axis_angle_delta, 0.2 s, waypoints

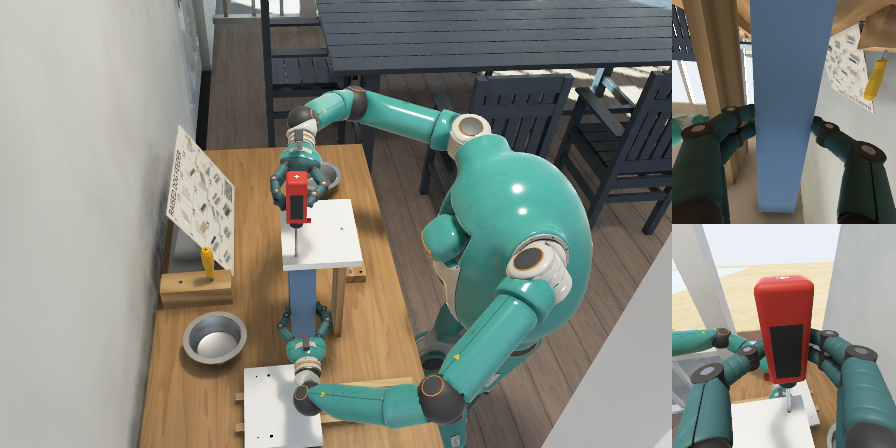R 508 72 518, 14 98 -16, 99 -14 2, 35, tips 0 -24 144, 12 28 147, -12 28 147. L 499 84 172, -3 -100 1, 100 -3 -2, 53, tips 0 35 145, 12 -35 146, -12 -35 146. Base. Camera 576 954 1283, -12 -72 -68, -99 13 4

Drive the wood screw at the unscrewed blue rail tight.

right position: 0.2 0.1 -1.5; rotation: -0.75 0.64 -0.19 1.5; gripper: 2.0; thumb: 0.0 3.6 -1.8; index: 0.0 -3.2 -1.3; middle: 0.0 -3.2 -1.3
left position: 0.0 -0.1 -0.1; rotation: 0.06 0.30 0.95 0.1; gripper: 3.8; thumb: 0.0 -4.0 -1.5; index: 0.0 3.3 -1.0; middle: 0.0 3.3 -1.0
base: 0.0 0.0 0.0
